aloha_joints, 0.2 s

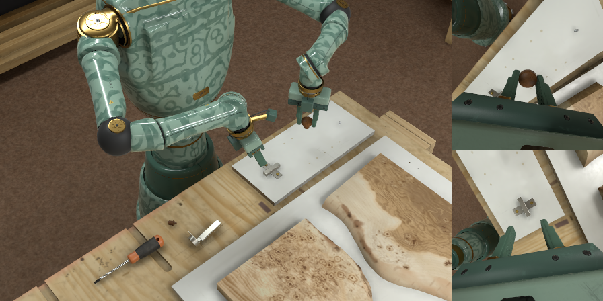R joints 80 31 -90 108 -129 78 -17, 432 -33 1010, 12 33 -94, 96 -28 3, 50. L joints 64 39 -69 109 -154 123 146, 423 169 1003, 0 1 -100, 83 56 1, 32. Torso joints 416. Base. Camera 1263 -821 2274, -52 43 -74, 64 76 -1
[1.119, 0.672, -1.199, 1.907, -2.693, 2.151, 2.546, 0.29, 1.395, 0.538, -1.577, 1.889, -2.250, 1.364, -0.305, 0.46, 0.416, 0.000, 0.000, 0.000]

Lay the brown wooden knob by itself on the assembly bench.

[1.167, 0.556, -1.277, 1.886, -2.680, 2.132, 2.512, 0.00, 1.411, 0.688, -1.589, 1.948, -2.185, 1.365, -0.436, 0.46, 0.417, 0.000, 0.000, 0.000]
